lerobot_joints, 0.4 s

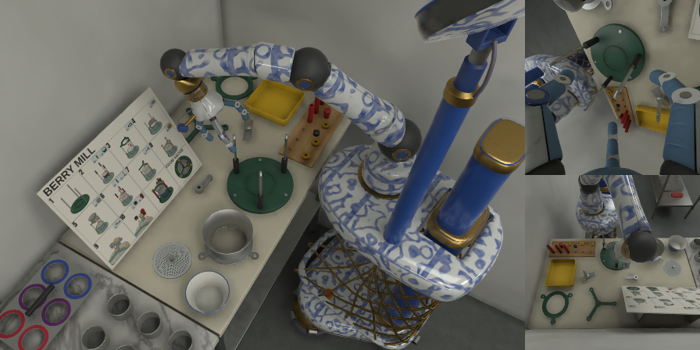R joints -38 43 -12 63 9 104 61, 439 252 207, -44 -21 -87, 77 -58 -25, 118, tips 0 -68 147, 57 33 147, -58 33 147. Torso joints 556. Base. Camera -193 838 1222, 38 -44 -82, -75 -66 1
{"j1.pos": -38.4, "j2.pos": 43.1, "j3.pos": -12.0, "j4.pos": 63.1, "j5.pos": 9.3, "j6.pos": 103.8, "j7.pos": 61.1, "grip.pos": 83, "thumb_x.pos": 0.0, "thumb_y.pos": -67.5, "thumb_z.pos": 147.0, "index_x.pos": 57.5, "index_y.pos": 33.4, "index_z.pos": 147.5, "middle_x.pos": -57.7, "middle_y.pos": 33.5, "middle_z.pos": 147.4, "t1.pos": 556.0, "forward.pos": 0.0, "left.pos": 0.0, "turn_left.pos": 0.0}

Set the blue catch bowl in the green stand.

{"j1.pos": -47.1, "j2.pos": 38.6, "j3.pos": -10.0, "j4.pos": 71.1, "j5.pos": 11.2, "j6.pos": 93.5, "j7.pos": 69.1, "grip.pos": 92, "thumb_x.pos": 0.0, "thumb_y.pos": -73.7, "thumb_z.pos": 146.9, "index_x.pos": 63.5, "index_y.pos": 36.7, "index_z.pos": 147.2, "middle_x.pos": -63.6, "middle_y.pos": 36.2, "middle_z.pos": 147.1, "t1.pos": 555.9, "forward.pos": 0.0, "left.pos": 0.0, "turn_left.pos": 0.0}
